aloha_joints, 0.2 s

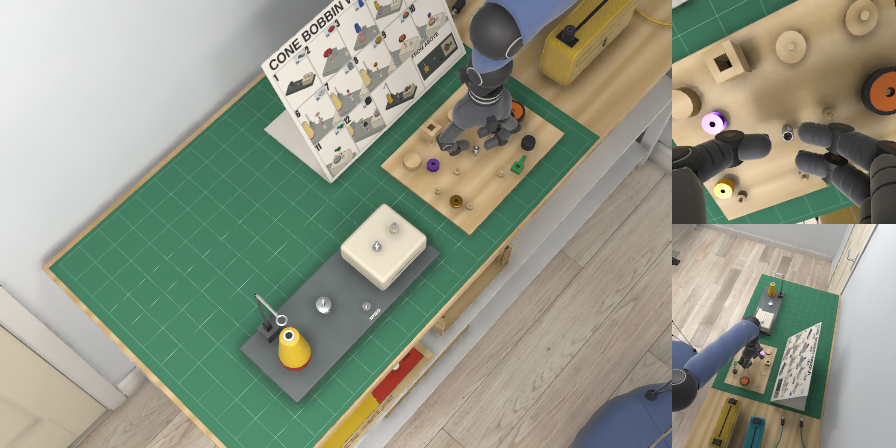R joints 108 54 -126 113 -66 1 -71, 680 -375 890, 1 0 -100, -80 -60 -1, 23, tips 0 -23 158, 15 22 160, -15 22 160. Torso joints 723. Base. Camera 603 506 2366, 18 -39 -90, -95 -30 -6
[1.891, 0.934, -2.200, 1.967, -1.157, 0.022, -1.238, 0.15, 0.000, -0.023, 0.158, 0.015, 0.022, 0.160, -0.015, 0.022, 0.160, 0.723, 0.000, 0.000, 0.000]

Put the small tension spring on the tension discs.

[1.868, 0.926, -2.202, 1.959, -1.146, 0.003, -1.232, 0.15, 0.000, -0.023, 0.158, 0.015, 0.022, 0.160, -0.015, 0.022, 0.160, 0.723, 0.000, 0.000, 0.000]
